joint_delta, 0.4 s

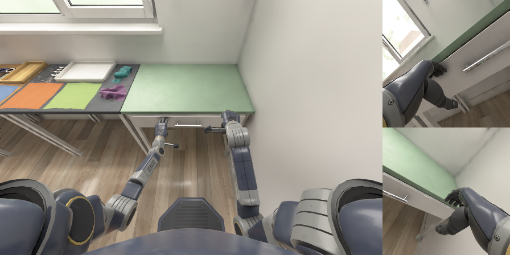R joints -53 4 42 115 -20 -64 17, 503 -167 898, 33 -5 -94, 93 -14 34, 69, tips 15 5 124, 21 89 125, 4 89 125, -13 89 121, -28 90 109. L joints 26 13 -43 54 46 20 -32, 619 171 710, 68 -1 -73, -73 0 -68, 84, tips 15 3 124, 21 -97 125, 4 -96 125, -13 -97 122, -28 -96 106. Torso joints 574. Base. Head 0 54. Camera 105 0 1425, 58 0 -81, 0 -100 0

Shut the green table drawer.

Rt500500500i500500500m500500500r501499500l500501500 L486511507489513502495502t500499500i500496499m500499500r500500500l500499500 B500500500
